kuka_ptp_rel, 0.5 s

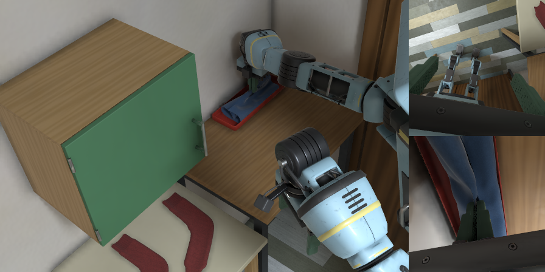R joints 95 60 120 35 74 72 56, 173 -859 73, 1 -3 -100, -49 87 -3, 2. L joints 118 1 -67 75 99 -116 78, 431 -31 414, -1 0 -100, 0 -100 0, 110. Torso joints 492. Base. Camera 747 514 1266, -19 -70 -69, -94 34 -8

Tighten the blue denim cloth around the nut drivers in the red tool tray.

R: PTP_REL {A1 -14.09, A2 7.10, A3 5.08, A4 -20.29, A5 1.82, A6 12.08, A7 11.00}
R: GRIP(1.0)
L: PTP_REL {A1 -0.15, A2 0.06, A3 -0.06, A4 0.01, A5 -0.03, A6 0.06, A7 -0.08}
